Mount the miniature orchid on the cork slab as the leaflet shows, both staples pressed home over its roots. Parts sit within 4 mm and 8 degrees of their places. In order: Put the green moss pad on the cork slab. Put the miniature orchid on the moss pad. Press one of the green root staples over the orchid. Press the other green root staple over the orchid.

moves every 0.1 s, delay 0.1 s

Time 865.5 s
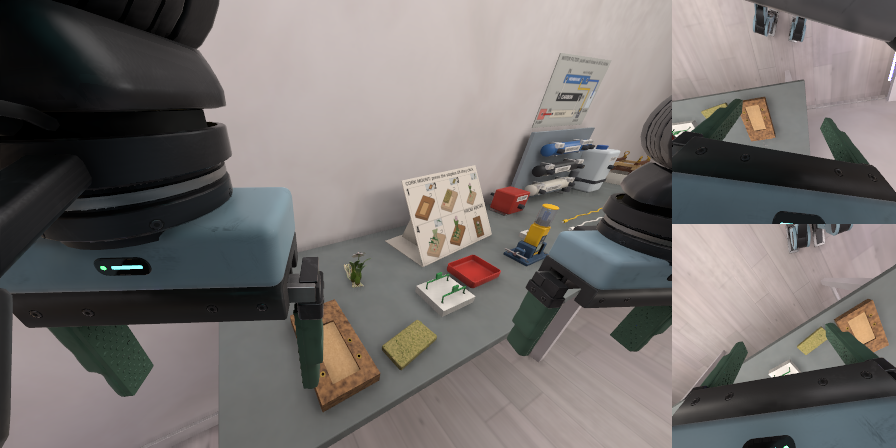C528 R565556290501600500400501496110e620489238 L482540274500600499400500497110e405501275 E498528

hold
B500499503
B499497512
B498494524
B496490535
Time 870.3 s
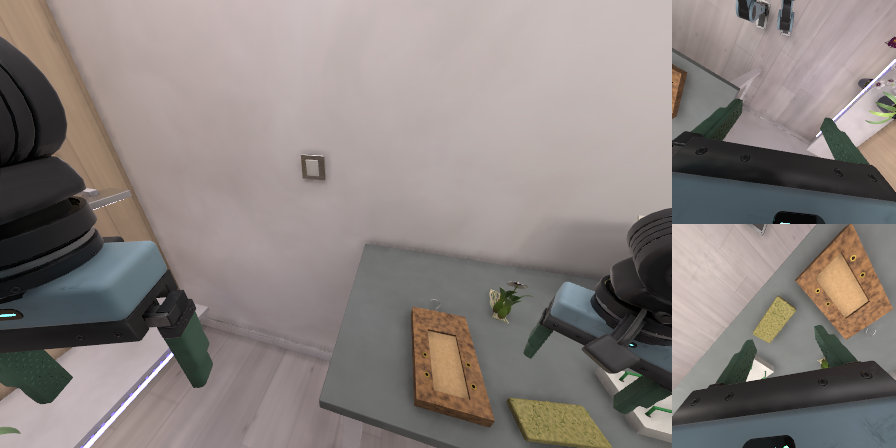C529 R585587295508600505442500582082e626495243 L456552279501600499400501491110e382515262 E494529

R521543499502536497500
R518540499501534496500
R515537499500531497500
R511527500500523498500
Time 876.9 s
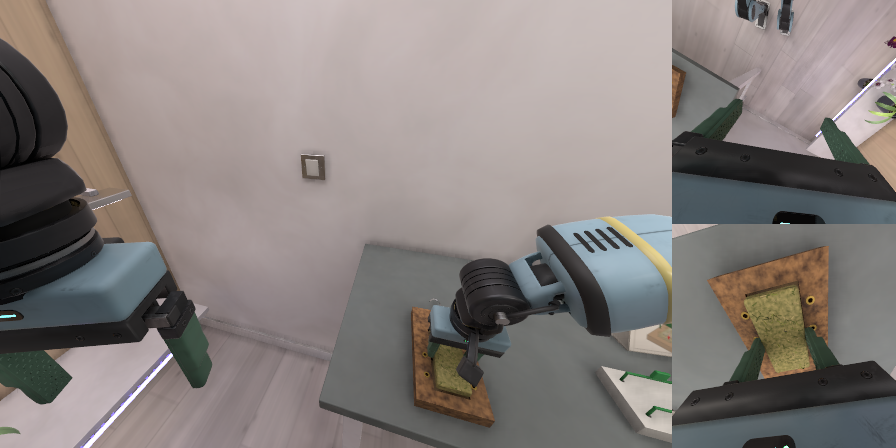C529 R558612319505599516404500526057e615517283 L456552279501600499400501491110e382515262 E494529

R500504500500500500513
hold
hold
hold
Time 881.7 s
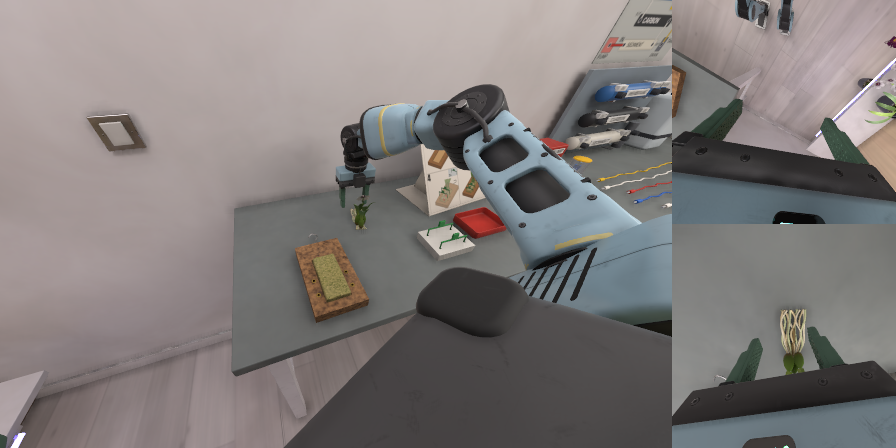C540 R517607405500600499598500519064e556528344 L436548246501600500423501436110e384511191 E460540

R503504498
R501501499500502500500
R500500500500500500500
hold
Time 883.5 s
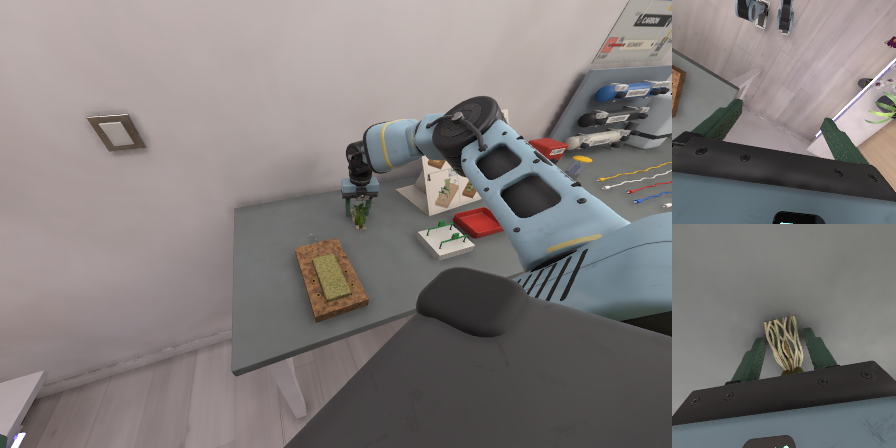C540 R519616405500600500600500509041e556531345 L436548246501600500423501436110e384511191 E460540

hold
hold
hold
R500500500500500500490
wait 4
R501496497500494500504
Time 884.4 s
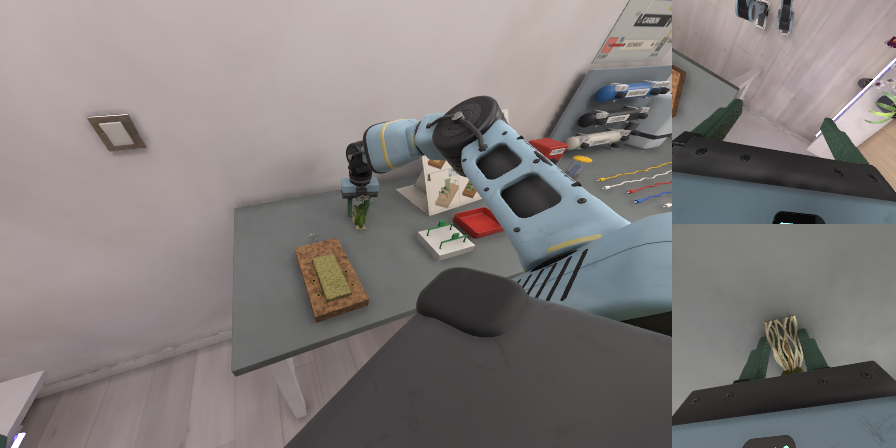C540 R519616405500600500600500509041e556531345 L436548246501600500423501436110e384511191 E460540

R502491494500487500500
R502484489500478500500e517488497
R502480484500471500500e523487496
R501478479500466500500e523484495
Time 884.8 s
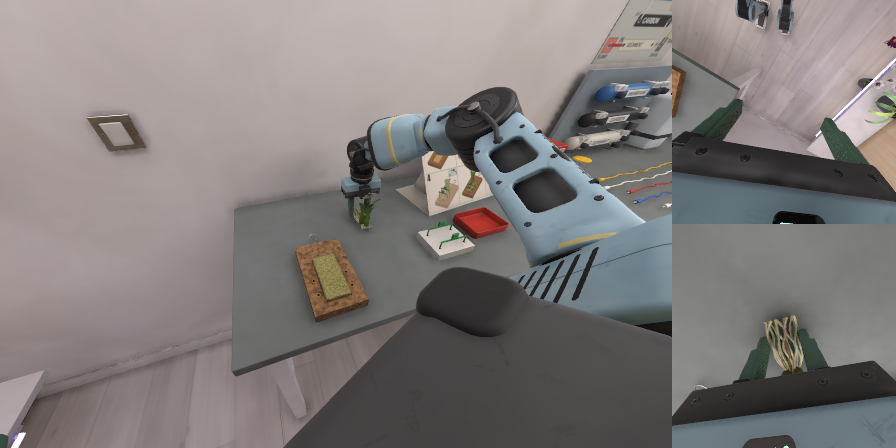C540 R520611401500600501592500538041e563527344 L436549247501600500423501436110e384511191 E460540

R500480476499464500500
R498482474499464500500
R496483473500464500500
R495486471500464500500
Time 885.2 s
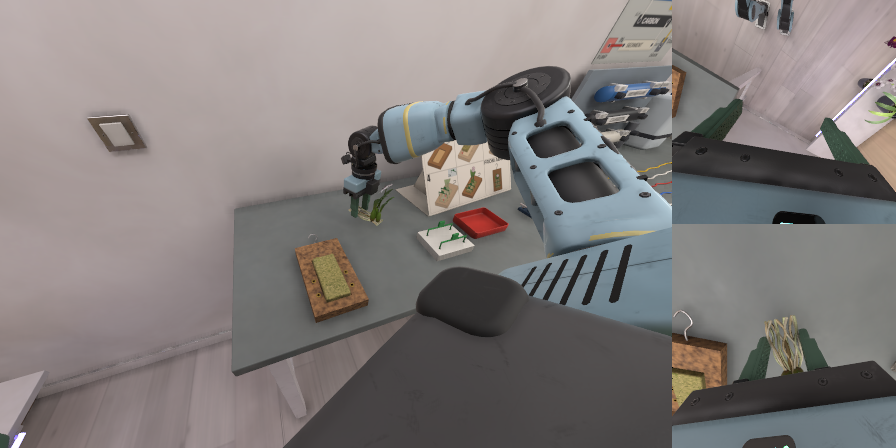C540 R519603390500600500559500581041e572520341 L436548246501600500423501436110e384511191 E460540

R494488471500464500500
R493489470500463500500
R492491470500464500500
R491493470499464500500e509499497
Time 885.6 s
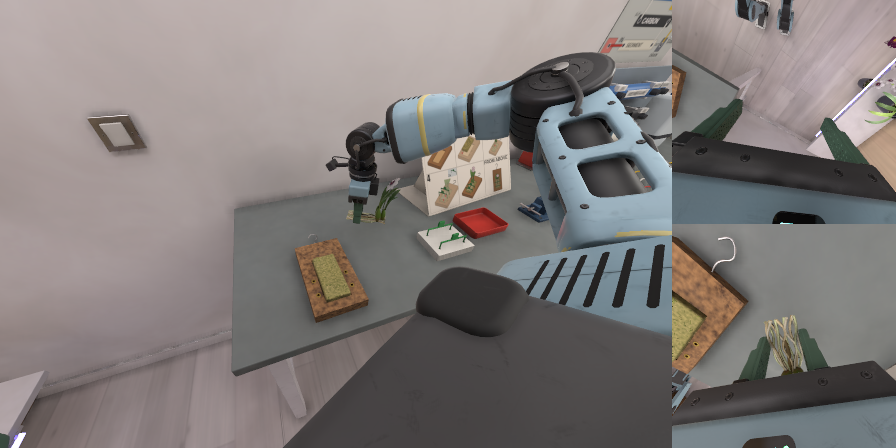C540 R516598377500600501509499600041e578517338 L436549246501600500423501436110e384511191 E460540

R490495470499464500500e507501498
R490496470500464500500e504498498
R490497469500464500500e501498499
R489498470500464500500e500499500
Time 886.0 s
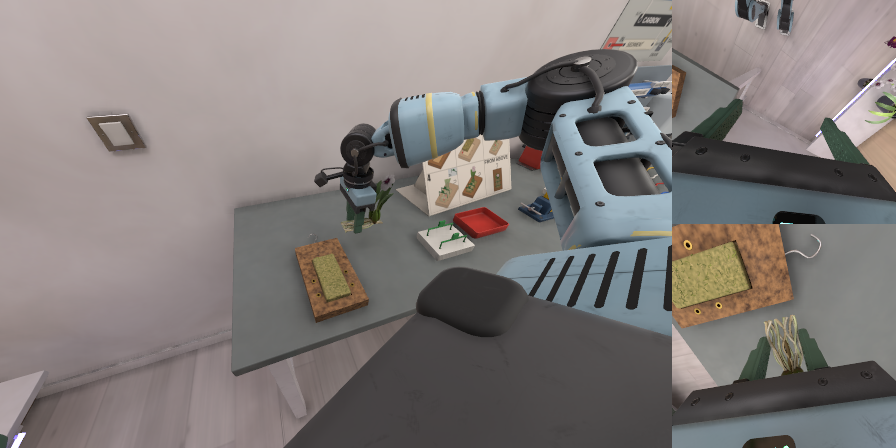C540 R512596364500600500456500590041e580516337 L436548246501600500423501436110e384511191 E460540

R489501470500463500500e499499500
R489502470500464500500e496500501
R489503470500464500500
R488503470500463500500
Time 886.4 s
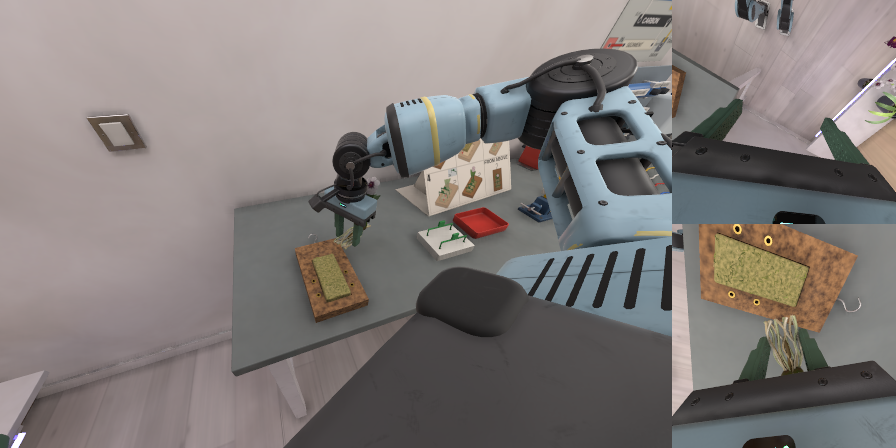C540 R507597352500600500416500554041e579516338 L436548246501600500423500436110e384511191 E460540

R488505470500464500500
R488506471500464500500
R489508472500464500500
R491511474499466500500
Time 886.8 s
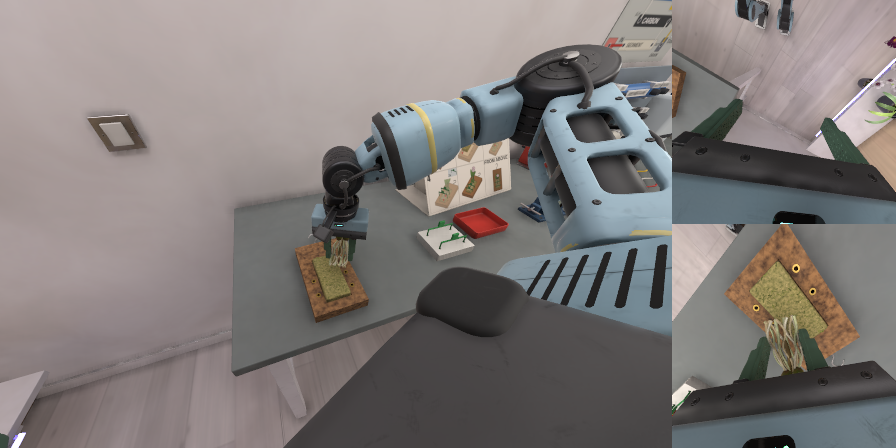C540 R502599339500600501400500502041e573515339 L436548246501600500423500436110e384511191 E460540

R492512478499470500500
R494510485500478501500
R496507491500486501500e496506503
R499504496500493500500
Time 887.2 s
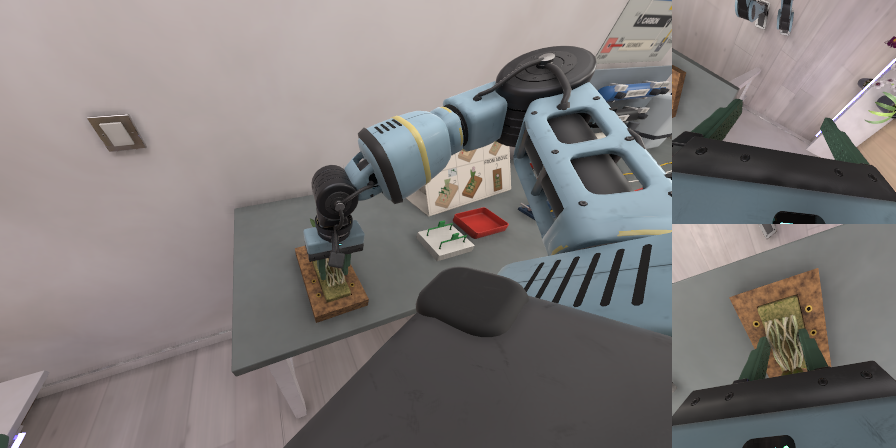C540 R499604332500600500405500468041e569517340 L436548246501600500423501436110e384511191 E460540

hold
R500500500
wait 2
R500504500
R500508501500501501500
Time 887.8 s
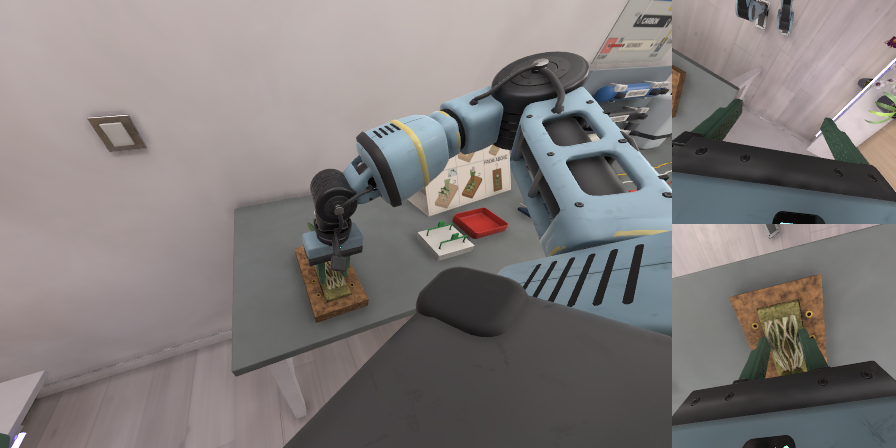C540 R499604332500600500406500466041e569517340 L436549247501600500423501436110e384511191 E460540

R500509501
R500506500500500500515
R500503500
hold
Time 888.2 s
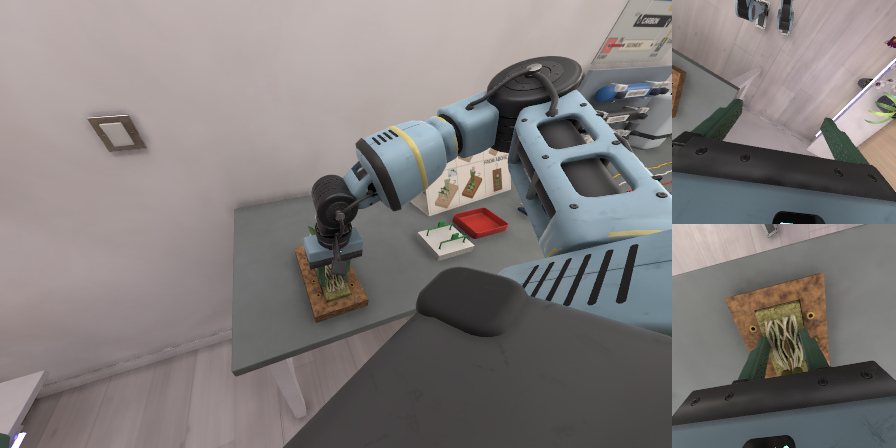C540 R499608332500600500406500467055e568518341 L436549246501600500423501436110e384511191 E460540

R500500500
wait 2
R503492501
R508483503501500501500
R518475508503500501500
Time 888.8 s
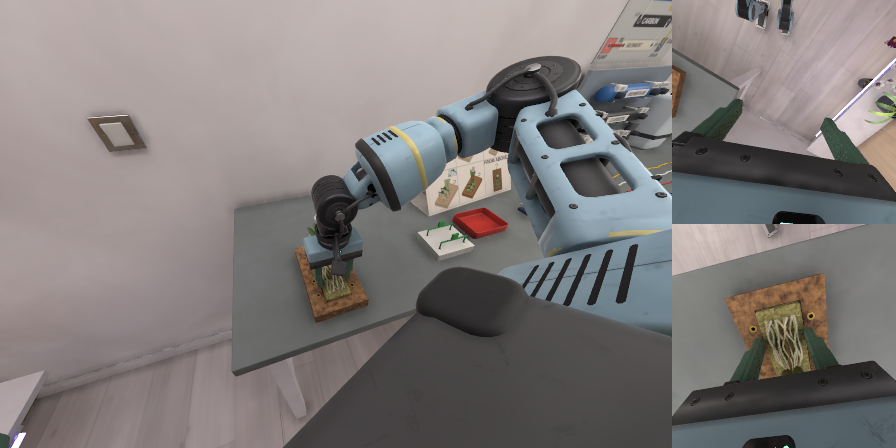C540 R500605333499600500406499467056e571517340 L436549246501600500423501436110e384511191 E460540

R529470512503501501484
R539471515504501501500
R545477517504500501500
R548484519504500501500e559531479
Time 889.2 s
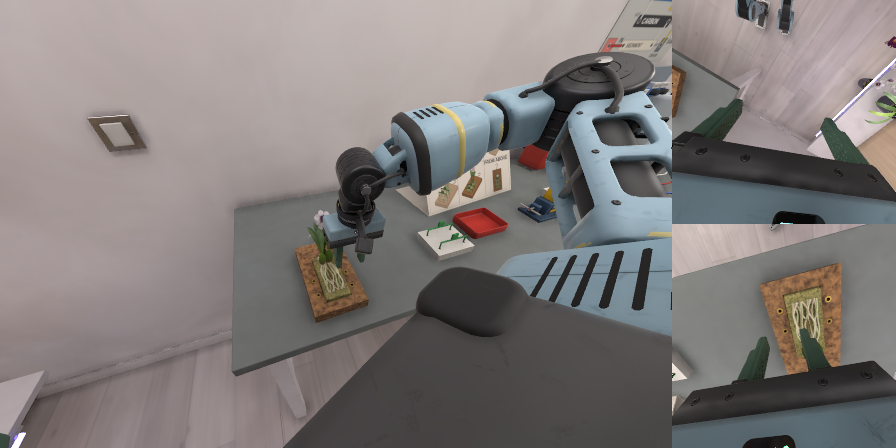C540 R514593338497600506405499467040e593520333 L436549247501600500423501436110e384511191 E460540

R549488520504500501500e555543477
R550492520504500500500e551552474
R551495521505501500500
R551499521505501500500
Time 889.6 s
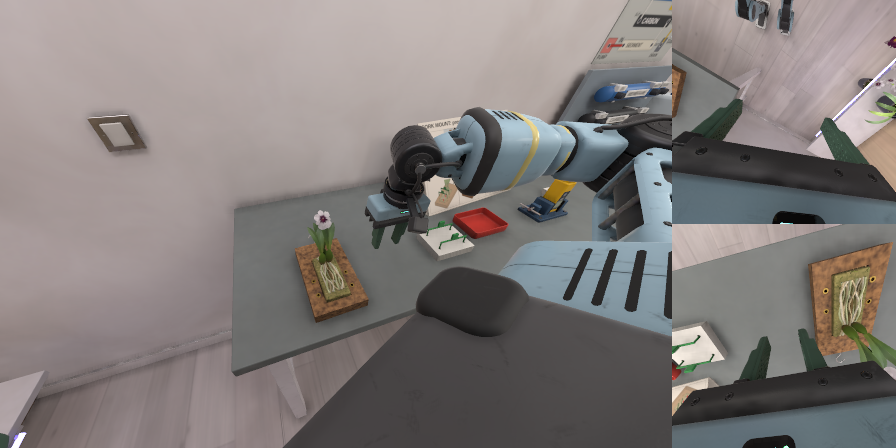C540 R535589346495599511406499467040e615542322 L436549246501600500423501436110e384511191 E460540

R551500521505501500500e524565468
R552502521505501500500e517555467
R552505521504501500500e515539467
R552508520504501500500e516524466
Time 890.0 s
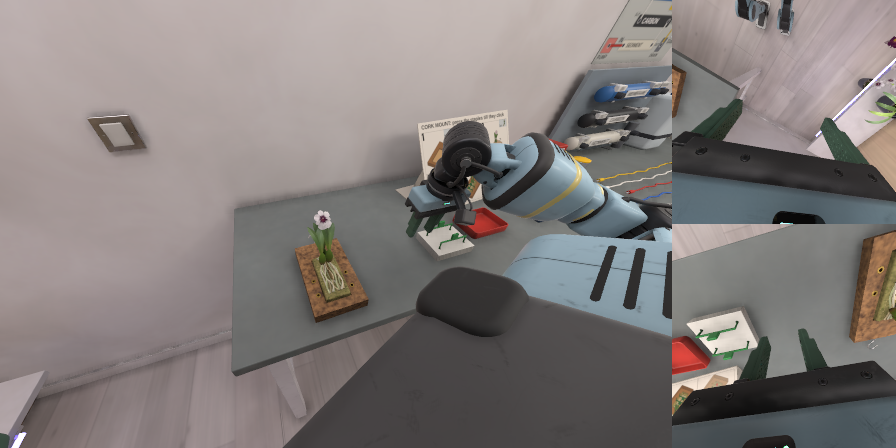C540 R556589354493598517405499468040e623566308 L436549247501600500423501436110e384511191 E460540

R551510520504501500500e518509466
R548511519505500500500e515505469
R543513517504500500500e510508474
R531513512503501500500
